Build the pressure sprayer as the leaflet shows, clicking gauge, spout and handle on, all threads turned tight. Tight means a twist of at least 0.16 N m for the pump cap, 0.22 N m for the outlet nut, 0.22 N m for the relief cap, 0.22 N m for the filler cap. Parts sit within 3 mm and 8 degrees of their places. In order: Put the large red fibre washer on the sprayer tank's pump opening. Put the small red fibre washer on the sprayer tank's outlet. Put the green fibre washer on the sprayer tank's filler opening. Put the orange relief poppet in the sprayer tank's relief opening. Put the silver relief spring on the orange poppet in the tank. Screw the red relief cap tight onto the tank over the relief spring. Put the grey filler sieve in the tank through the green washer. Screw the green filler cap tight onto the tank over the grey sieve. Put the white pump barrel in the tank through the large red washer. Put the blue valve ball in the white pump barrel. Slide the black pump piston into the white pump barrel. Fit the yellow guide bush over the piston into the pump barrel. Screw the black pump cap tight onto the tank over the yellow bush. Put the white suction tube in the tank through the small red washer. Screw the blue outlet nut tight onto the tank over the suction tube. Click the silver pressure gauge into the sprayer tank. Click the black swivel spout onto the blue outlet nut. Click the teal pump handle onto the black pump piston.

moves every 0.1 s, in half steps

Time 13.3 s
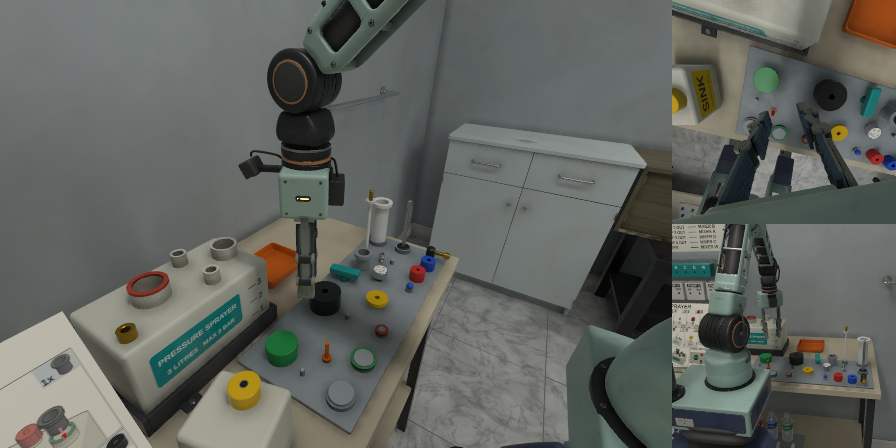C528 R490582351500600501500499600041e549456318

R605544519501502498500
R603550520
R601558520
R587566517
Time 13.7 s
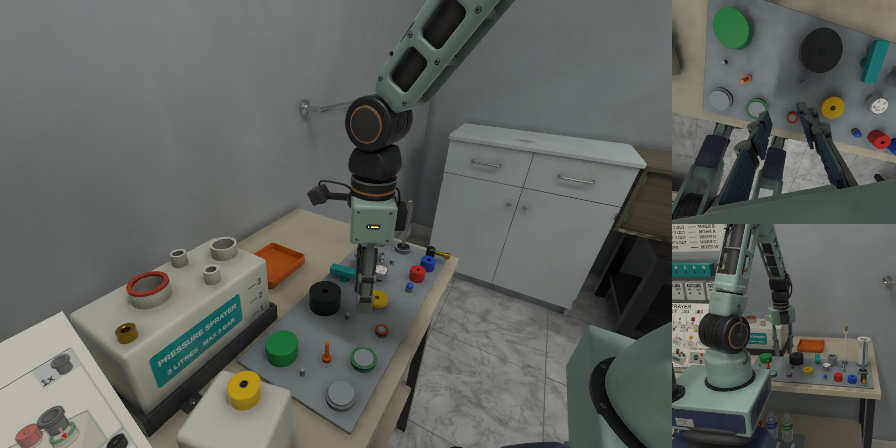C528 R513594355500600501501499600041e555455319

R570568512
R544558508
R518540504
R506520502
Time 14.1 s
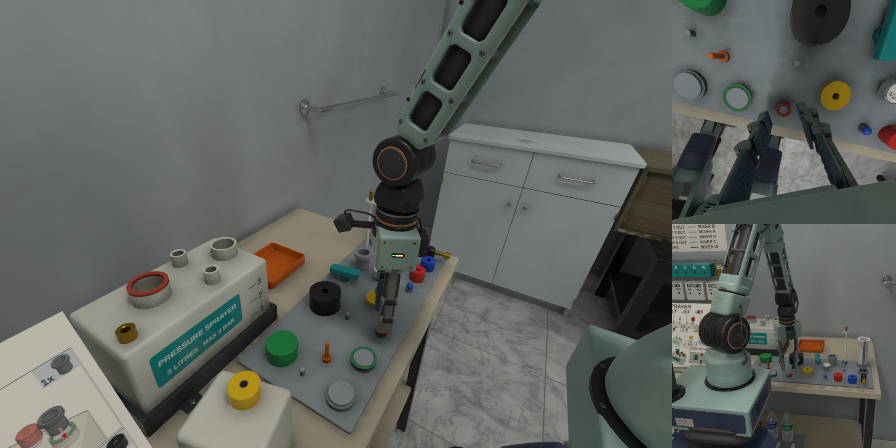C528 R521605357501600500501500600041e553458327

hold
hold
hold
R498508499
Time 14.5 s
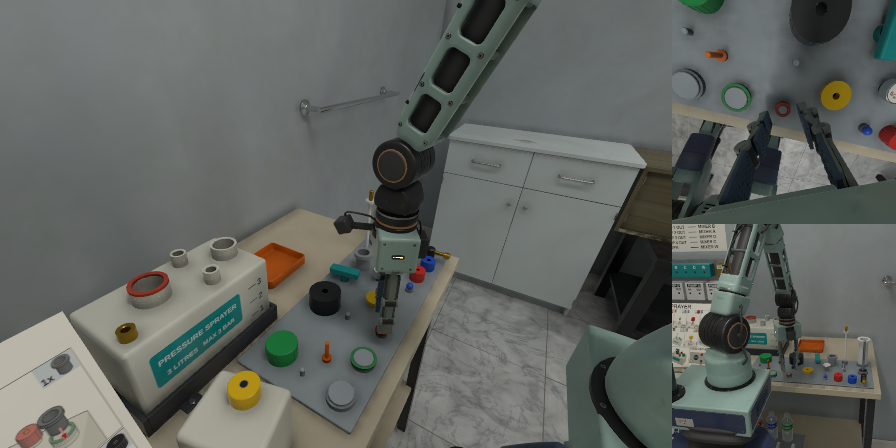C528 R521606357501600501501499600041e553459327

R499516497
R501518498
R500518500
R500518500
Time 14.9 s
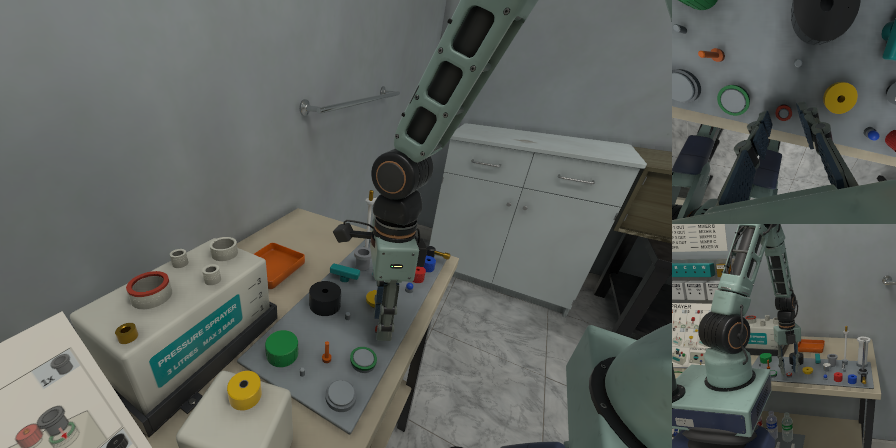C528 R520610356501600501501499600041e550461329

R500516500
hold
R500502500
R500500500500500500478
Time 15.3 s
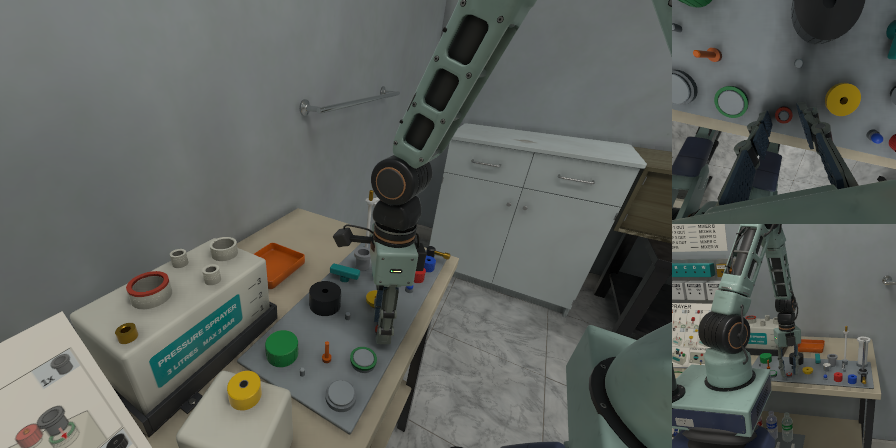C528 R521611356501600501501499600041e549462331

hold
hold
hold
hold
